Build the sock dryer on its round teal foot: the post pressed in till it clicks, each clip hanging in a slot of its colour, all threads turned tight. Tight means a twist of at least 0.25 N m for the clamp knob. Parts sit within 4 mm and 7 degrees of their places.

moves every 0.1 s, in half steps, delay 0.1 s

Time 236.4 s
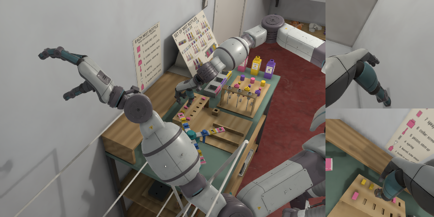C541 R520759547500600500413500549015t521533653i523583655m509555593e638676597 L421619416403518517516598490119t521514652i530370654m506370654e545715356

R500506500
hold
hold
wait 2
R495514488e485500489
R487528477
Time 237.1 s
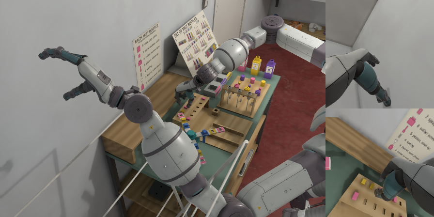C541 R520760547500600500413500550015t521533653i523583655m509555593e637678597 L421619416403518517516598490119t521514652i530370654m506370654e545715356

R489534481
R494530492
R500520500
R502512502
R502506500
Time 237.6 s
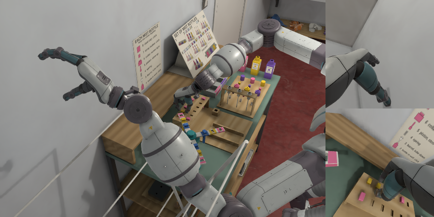C541 R518767544500600500413500550015t521533653i523583655m509555593e633681594 L421619416403518517516598490119t521514652i530370654m506370654e545715356

hold
hold
Rt500501500i500498499
Rt500504500
Ri500499500
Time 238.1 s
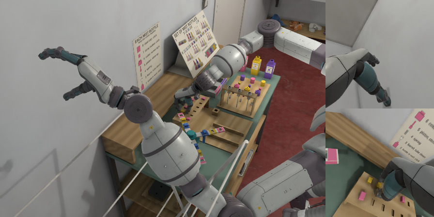C541 R518768544500600500413500550015t521534653i523583655m509555593e634682594 L421619416403518517516598490119t521514652i530370654m506370654e545715356

Rt500504500i500501500
Rt500503500i500501500
Rt500503500
Rt500503500
Rt500504500
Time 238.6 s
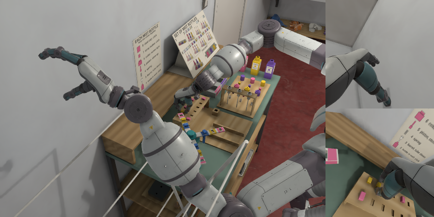C541 R518768544500600500413500550009t522539653i523583655m509555593e634682594 L421619416403518517516598490119t521514652i530370654m506370654e545715356

Rt500501500i500498500m500500499
Rt500504499i500494499m500500497
Rt500507497i501491498m500499496
Rt501508497i501492498m500500496
Rt501509498i501492498m500500496
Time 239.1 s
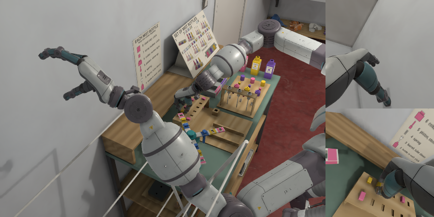C541 R518768544500600500413500550005t521542653i523580654m509554590e634682594 L421619416403518517516598490119t521514652i530370654m506370654e545715356

Rm500500496
Rm500500496
Rm500500496
Rm500500496
R498496500
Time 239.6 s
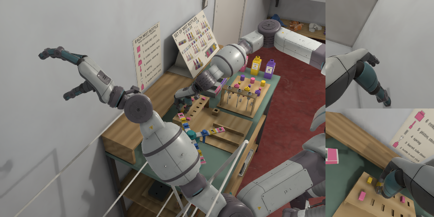C541 R518768544500600500413500550004t521542653i523579654m509555584e634682594 L421619416403518517516598490119t521514652i530370654m506370654e545715356

R498476500m500501497
R500452502e502472500
R500430502e508456502
R502422500e510454503
R500436500e506466500
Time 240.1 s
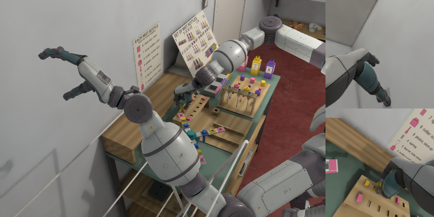C541 R518759544500600500413500550004t521542653i523579654m509556580e635676595 L421619416403518517516598490119t521514652i530370654m506370654e545715356

R500458498500498500500e504480500
R500476494500484500500e512488507
R503482490500466500500e521490513
R511482479500450500500e527496517
R518472465498440500500e531496520
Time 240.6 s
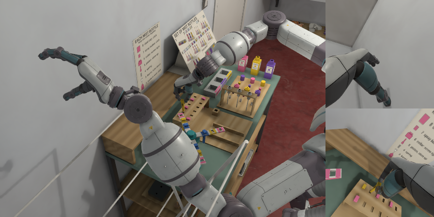C541 R518747543500600500408500539004t521542653i523579654m509556579e638670596 L421620416403518517516598490119t521514652i530370654m506370654e545715356

R525466449498436500500e527488515
R529460435498434500500
R534456424498434500500
R538454416498434500500
R541452410498434500500e498494498
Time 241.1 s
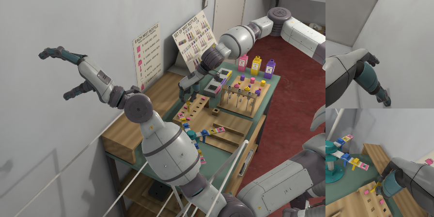C541 R525738528500600501402500482004t521542653i523579654m509556579e644668600 L421619416403518517516598490119t521514652i530370654m506370654e545715356

R543452408498434498500e486496491
R543454404498434498500e477506487
R545458402498434498500e469512482
R543458404498434498500e459518476
R541464408498434498500e452520469
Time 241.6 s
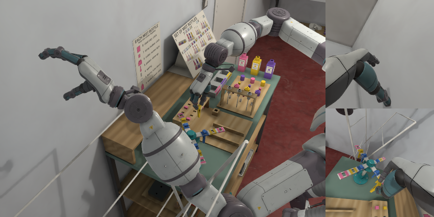C541 R535727506499600501426500433004t521542653i523579654m509556579e640667597 L421619416403518517516598490119t521514652i530370654m506370654e545715356

R538470414498434498500e448524465
R536476420498434498500e442528459
R532486432498434498500t502508497m500500499e440532455
R525496441500434498500e440530451
R516500459500442498500e446528453
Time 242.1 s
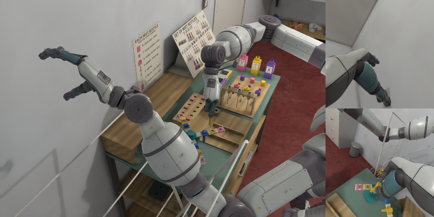C541 R547718482498600501484500401004t521543653i523579654m509556579e626673588 L421620416403518517516598490119t521514652i530370654m506370654e545715356

R511508473500452496500e456528460
R507510486500464498500e469520470
R504508494500476498500e481512481
R502506498500486498500e491504490
R500504498
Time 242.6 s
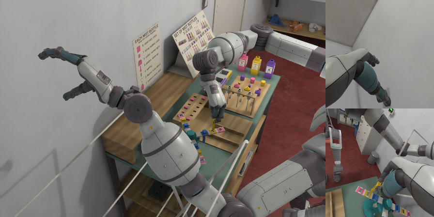C541 R549719475499600500524500403004t522542652i523579654m509556579e617679579 L421619416403518517516598490119t521514652i530370654m506370654e545715356

R500500498500498500500
hold
hold
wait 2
R500500502
R500502506
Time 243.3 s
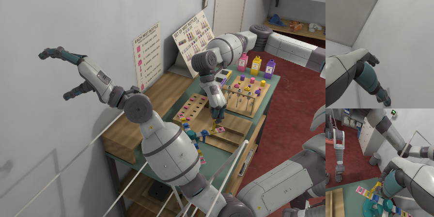C541 R550720475499600500527500404004t522542652i523579654m509556579e616679578 L421619416403518517516598490119t521514652i530370654m506370654e545715356

R499506510
R499506510
R499506510
R500506508
R500508504
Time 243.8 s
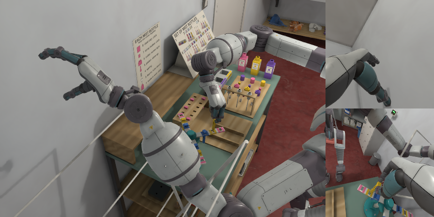C541 R549721477499600500527500404004t522542652i523579654m509556579e617680579 L421619416403518517516598490119t521514652i530370654m506370654e545715356

R498510500
R498510498
R500510498
R500508500
hold
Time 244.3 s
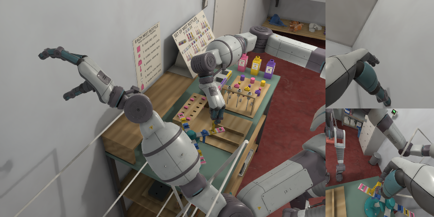C541 R549724477499600500527500404004t522542652i523579654m509556579e617682579 L421619416403518517516598490119t521514652i530370654m506370654e545715356

hold
hold
R500520502
R500542504
R498554506e504524504
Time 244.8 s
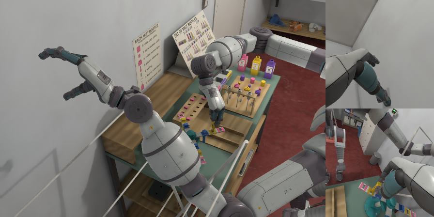C541 R549727477499600500527500404004t522542652i523579654m509556579e617683580 L421619416403518517516598490119t521514652i530370654m506370654e545715356

R498552506
R498542506
R500532504
R500518502
R500510500
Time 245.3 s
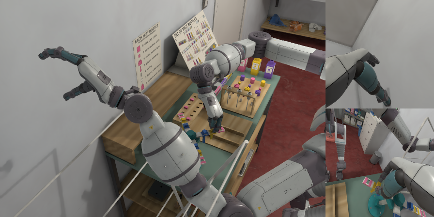C541 R549738479499600500527500404004t522543652i523579654m509556579e618690580 L421619416403518517516598490119t521514652i530370654m506370654e545715356

R500506500
hold
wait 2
Rt501504499i501496499
Rt500501500i500499500
R500488502t500499500i500501500
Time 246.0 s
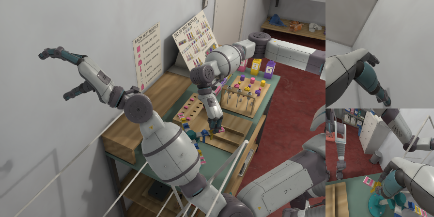C541 R549739479499600500527500404005t522542652i523580654m509556579e618691580 L421619416403518517516598490119t521514652i530370654m506370654e545715356

R500468502e498476500
R496460506502518500500i500499500
R489468513506548498500i500499500
R483480527508568498500t500498500i499502500e540450538
R476484541508572500500t500496500m500499502e544444538
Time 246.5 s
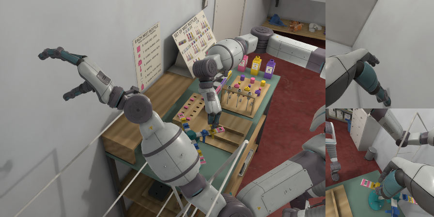C541 R548733480500600502510502401006t522541652i523580654m509556579e620685583 L421619416403518517516598490119t521514652i530370654m506370654e545715356

R469488552506570500500t500494500i500502500m500499507e546448536
R463492562506568502500t500495501m500498509e543450530
R456498570508566502500m499499509e539446524
R454504574508566502500m499500506
R450506578510568505500t500499500m500501504
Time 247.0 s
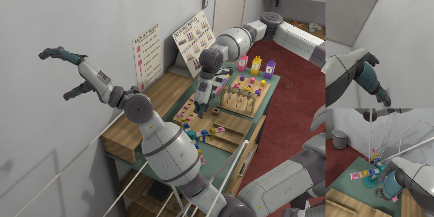C541 R538730497504600509444510418013t521534653i523583654m509553589e631670591 L421619416403518517516598490119t521514652i530370654m506370654e545715356

R450514582512568505500
R450520584512568507500m500501502e510462499
R450528582512566507500e500466492
R452534578512566507500
R454540572514566509500
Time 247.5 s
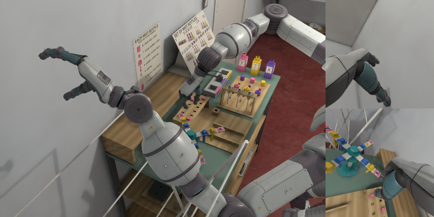C541 R526734517508599513408512462015t521534653i523583654m509554593e634660591 L421619416403518517516598490119t521514652i530370654m506370654e545715356

R461552566516566509500
R463560556516566509500e460506468
R470566547516564509500e454512464
R480568531514558509500e452524461
R487558519512546509500e458524466
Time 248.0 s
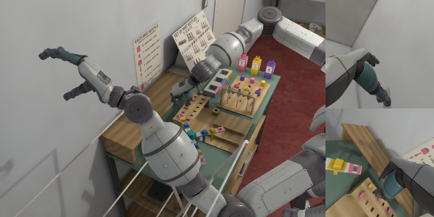C541 R516748533511598518403507522015t521534653i523583654m509555593e626661585 L421620416403518517516598490119t521514652i530370654m506370654e545715356

R493544512510532507500
R500534506508520502500
R500518502506512502500
R500510500
R500506500502502500500
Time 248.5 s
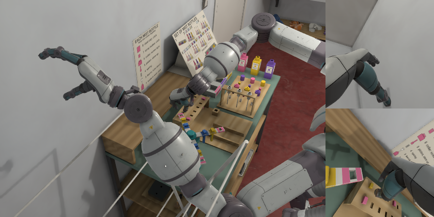C541 R514758536512597521413500549015t521534653i523583654m509555593e618666579 L421619416403518517516598490119t521514652i530370654m506370654e545715356

hold
hold
R500500500
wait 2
R494516492
R489534485
R491540488
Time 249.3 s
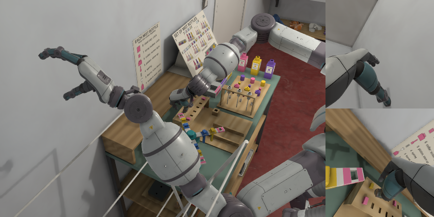C541 R514760536512597522413500550015t521534653i523583654m509555593e617667578 L421619416403518517516598490119t521514652i530370654m506370654e545715356

R494530496e492514494
R500520500e496504496
R502512500
R502506500
hold
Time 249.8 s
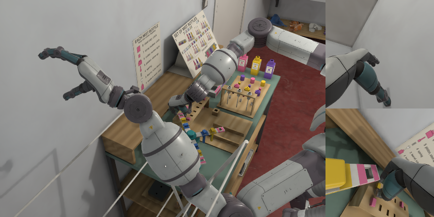C541 R512767534512597522413500549015t521534653i523583654m509555593e615671576 L421619416403518517516598490119t521514652i530370654m506370654e545715356

hold
Rt500502500
Rt500505500i500497500
Ri499501500
Rt500504500
Rt500504500i500502500
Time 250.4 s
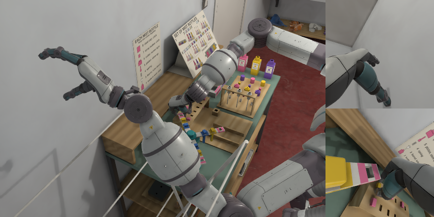C541 R512768534512597522413500549011t521537653i523582655m509555593e615671576 L421619416403518517516598490119t521514652i530370654m506370654e545715356

Rt500504500
Rt500504500
Rt500501499i500498499
Rt501504498i501494499m500500497
Rt501508497i501491498m500499496
